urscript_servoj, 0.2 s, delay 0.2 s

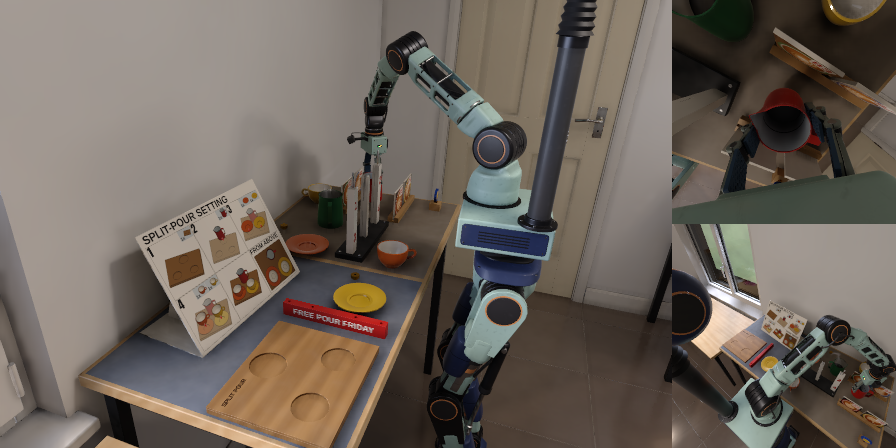R joints 21 52 -31 87 31 50 -103, 452 -374 111, -1 -1 -100, 66 -75 1, 72. Torso joints 439. Base. Camera 38 1292 734, 29 -86 -42, -95 -32 1
servoj([0.3598, 0.9055, -0.5441, 1.5176, 0.5443, 0.8684, -1.8052])
rq_move(122)
set_torso([0.439])
set_base([0.000, 0.000, 0.0000])

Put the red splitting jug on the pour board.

servoj([0.2513, 0.7305, -0.6440, 1.4997, 0.4590, 1.0647, -1.7077])
rq_move(143)
